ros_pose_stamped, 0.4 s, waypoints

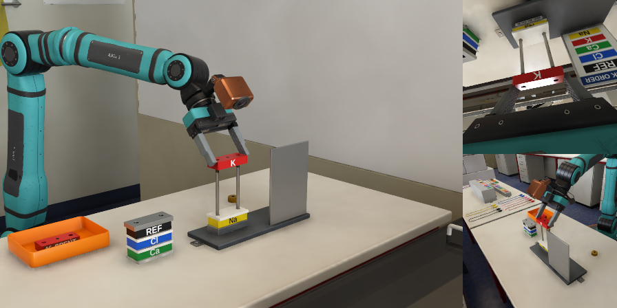R 813 -93 186, 60 -22 -77, 35 94 0, 87. Camera 1418 -1216 521, -45 85 -25, 88 47 0
pose: {position: {x: 0.8125, y: -0.0931, z: 0.1856}, orientation: {x: 0.166, y: 0.925, z: -0.058, w: 0.337}}
gripper: {position: 0.0867}

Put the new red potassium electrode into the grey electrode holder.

pose: {position: {x: 0.8119, y: -0.0927, z: 0.1300}, orientation: {x: 0.166, y: 0.925, z: -0.058, w: 0.337}}
gripper: {position: 0.0767}
